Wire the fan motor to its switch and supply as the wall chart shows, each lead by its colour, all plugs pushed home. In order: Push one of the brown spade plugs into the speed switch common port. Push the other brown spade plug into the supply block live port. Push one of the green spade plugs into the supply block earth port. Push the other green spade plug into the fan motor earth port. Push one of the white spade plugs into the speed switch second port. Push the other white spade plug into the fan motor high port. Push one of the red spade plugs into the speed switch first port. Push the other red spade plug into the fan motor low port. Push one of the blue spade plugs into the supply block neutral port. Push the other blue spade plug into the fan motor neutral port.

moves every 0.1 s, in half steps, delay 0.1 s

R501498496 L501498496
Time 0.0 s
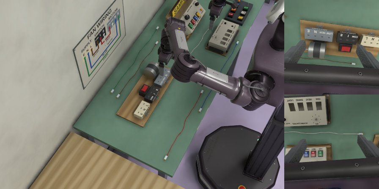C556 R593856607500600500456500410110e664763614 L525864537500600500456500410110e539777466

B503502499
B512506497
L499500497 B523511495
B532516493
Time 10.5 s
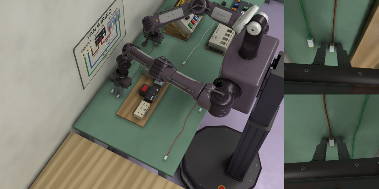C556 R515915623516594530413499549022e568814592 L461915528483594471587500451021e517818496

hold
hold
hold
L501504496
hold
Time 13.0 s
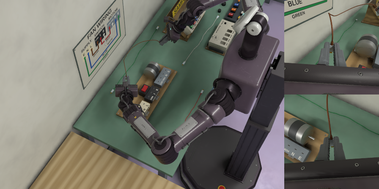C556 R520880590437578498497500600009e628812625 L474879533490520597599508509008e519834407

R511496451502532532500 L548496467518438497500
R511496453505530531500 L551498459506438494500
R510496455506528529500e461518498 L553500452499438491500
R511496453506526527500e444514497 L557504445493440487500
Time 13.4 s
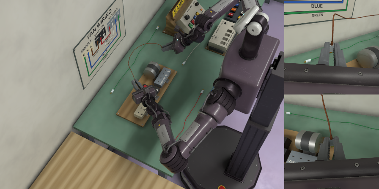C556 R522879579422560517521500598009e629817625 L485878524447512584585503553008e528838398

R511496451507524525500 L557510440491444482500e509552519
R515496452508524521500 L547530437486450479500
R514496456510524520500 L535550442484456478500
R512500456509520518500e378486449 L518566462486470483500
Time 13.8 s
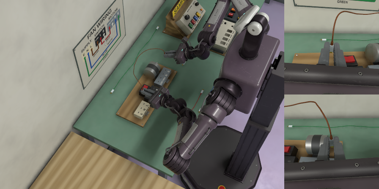C556 R525878568417544535539500592009e610814622 L495883511421528555557499582008e531847401

R511498457506514514500e408506454 L505570485492484491500
R511498466504510508500e446522466 L501554498497494497500
R509498478503506505500e468520482 L504534501
R507498490 L506516502
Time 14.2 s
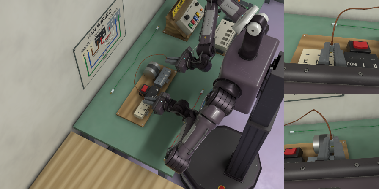C556 R527878560418536545548500588009e589815613 L496896507418535544547500588008e533858407

R504498495
hold
hold
hold
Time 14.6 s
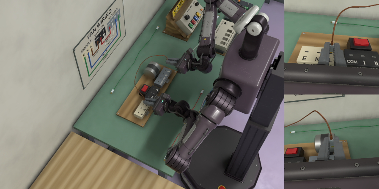C556 R527878559418535545548500588009e587816612 L497898507418535544547500588008e534859407

hold
R501500503 L501496503
R501500504 L501496504
hold
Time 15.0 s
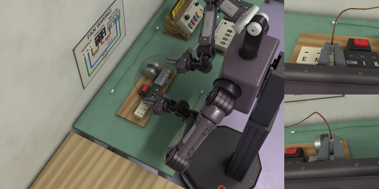C556 R527879559418535545548500588009e587816612 L496897508418535544547500588008e534859407

hold
hold
L501504498501500503500
L501510498501500504500
L500510500
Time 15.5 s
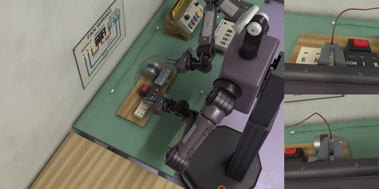C556 R527878559418535545548500588009e588815612 L496897508418535544547500588008e534859407

L502506501
L503508499
L503512499498500499500
L503522497495500496500
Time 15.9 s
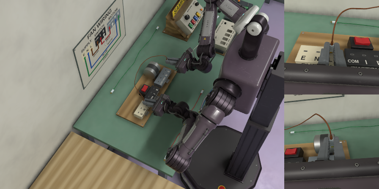C556 R527878559418535545548500588009e588815612 L496900508417533545547500588008e534860408

L506532495494500494500
L506542494490502491500
L506548494489502488500
L507548492
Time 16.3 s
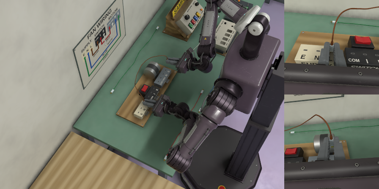C556 R528878559418534545548500588009e588815612 L496901508417532545548501588008e534860408

L507542492489500488500
hold
hold
L506526495492500491500
L503514499497500495500
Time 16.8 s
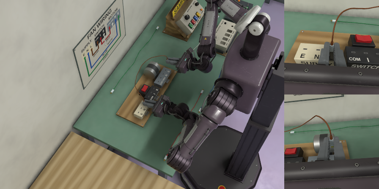C556 R528879560418534545548500588009e588816612 L496902508417533545548501588008e534860408

L502506501499500496500
L502498501501500498500
hold
hold
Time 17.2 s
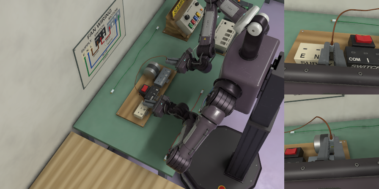C556 R527879559418535545548500588009e588816612 L496902508417533545548500588008e535860408

hold
hold
L502498501500500500514
hold
hold
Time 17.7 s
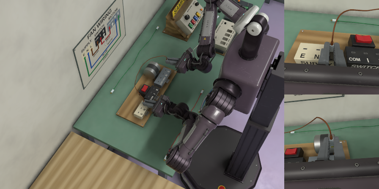C556 R527878559418535545548500588009e588816612 L496902508417534545548500588008e535860408

hold
L502498501
hold
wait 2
L519496491
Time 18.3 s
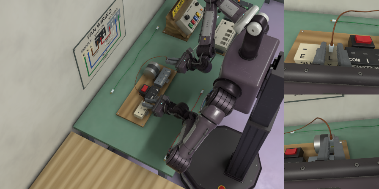C556 R527878559418535545548500588009e588816612 L496901508417534545548500588022e534860408

L538488480
L553464473e535506475
R501498496 L556440467e552504462
R495498484 L531432455e544476447
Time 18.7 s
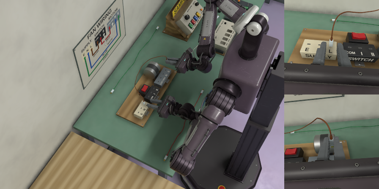C556 R527878559418535545548500588009e588815612 L504896503417534545548500588022e539861405

R483500467 L498436447e516440442
R466500441 L482458450
R454500419 L478480457
R452500407500498500500 L479492460
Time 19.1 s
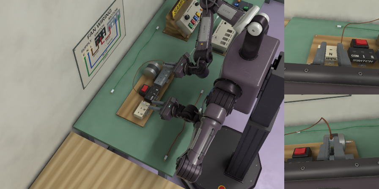C556 R523878552418535545548500588009e583823608 L505885494417534545548500588022e543850393

R452498405e446550426 L480494458
R452500405e447540421 L476496449
R451508409 L471496440
R454532427 L465498430
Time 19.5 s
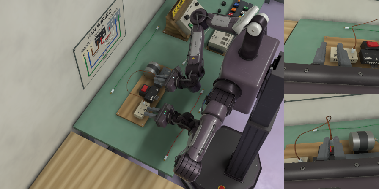C556 R509879528418535545548500588009e571836592 L498884482417534545548500588022e541831387

R461554450 L460500420
R476564478 L454500412e515394500
R492566498 L452500407
R501550504 L456500415
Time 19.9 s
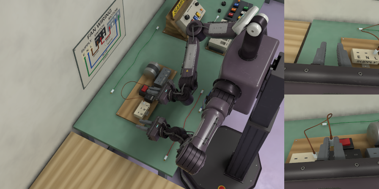C556 R502891519418535545548500588009e566842578 L488884463417533545548500588022e541806385

R503532503 L465502430
R502516501 L478500451
L486498470
L495498488
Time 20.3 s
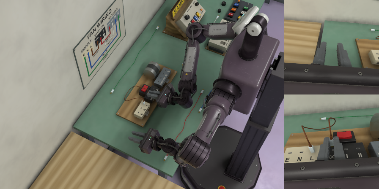C556 R502898519418535545548500588009e566844576 L480885449417534545548500588022e544795387

hold
hold
L502500501
hold
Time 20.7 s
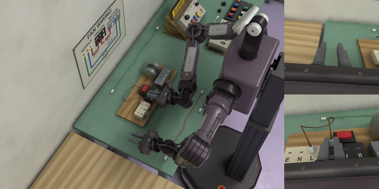C556 R502897519418535545548500588009e566844576 L480885448417534545548500588022e544794387

hold
hold
hold
hold
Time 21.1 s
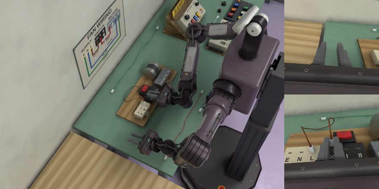C556 R502897519418535545548500588009e566844576 L480885448417534545548500588022e544794387

R504498501499500502500
R505500504501500503500
R507500504
R506500502501502503500
hold
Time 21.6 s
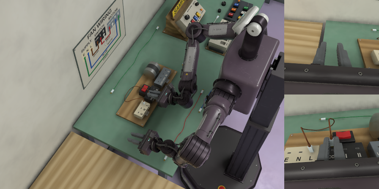C556 R502898520417534545548500588009e565843576 L480885448417534545548500588022e544794387

R504498501
hold
hold
R502504501
R502508501500498500500
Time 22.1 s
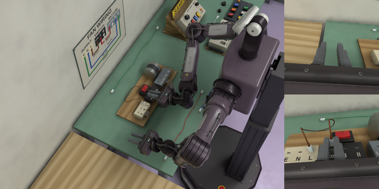C556 R502898520417533546548500588009e565843575 L480885448417534545548500588022e544794387

R502508501
R502506501
R502508501
R502510501
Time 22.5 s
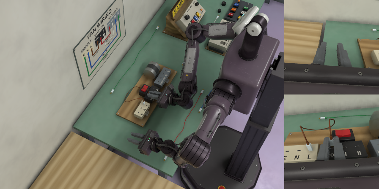C556 R502900520417533545548500588009e565843575 L480885448417534545548500588022e544794387

R501514503501498498500
R499518502 L502498501
R499524502499498496500
R499526502500498494500
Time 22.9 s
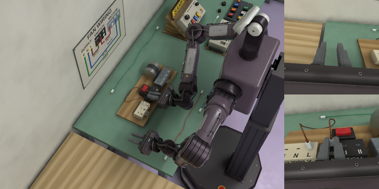C556 R502901520416532545547500588009e565843574 L480884448417533545548500588022e544794387

hold
R499518502
hold
hold
R501512503497498495500
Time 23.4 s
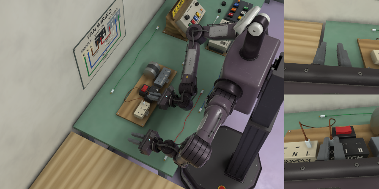C556 R502902519417532545547499588009e565844574 L480885448417533545548500588022e544794387

R501504503497500497500
R501500503
R503498503498502499500
hold
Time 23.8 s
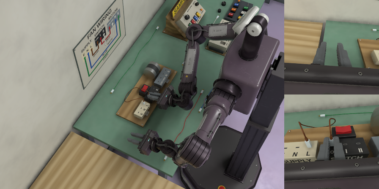C556 R502902520417533545547500588009e565844574 L479885448417534545548500588022e544794387

hold
R501498503500500500514
hold
hold
hold
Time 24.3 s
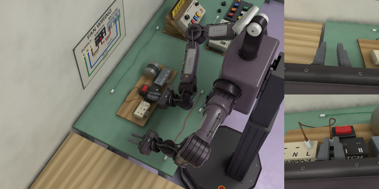C556 R502902520417534545547500588009e565844575 L480885448417534545548500588022e544794387

hold
R504498501
hold
R503498499
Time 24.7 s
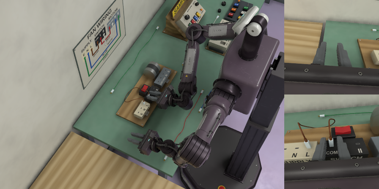C556 R502902520417533545548500588023e565844575 L480885448417534545548500588022e544794387

hold
hold
hold
R517496493
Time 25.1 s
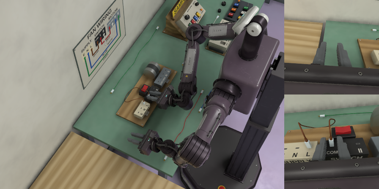C556 R502902520417533545548500588023e565844575 L480885448417534545548500588022e544794387

R535492484
R550476476496500492500
R555458471490502484500
R542448480487502475500
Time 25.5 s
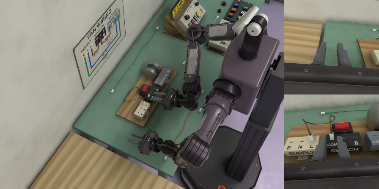C556 R510898515419538544548500588023e566845575 L480885448417534545548500588022e544794387

R524444489484500470500e544558526
R516446497484500472500e542556513
R516456497486500477500
R519474493492500485500
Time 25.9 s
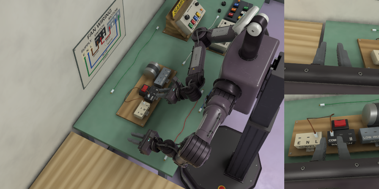C556 R516886513429559538548500588023e574856579 L480885448417534545548500588022e544794387

R520490490498500493500
hold
R504500499500500500500
R504500501
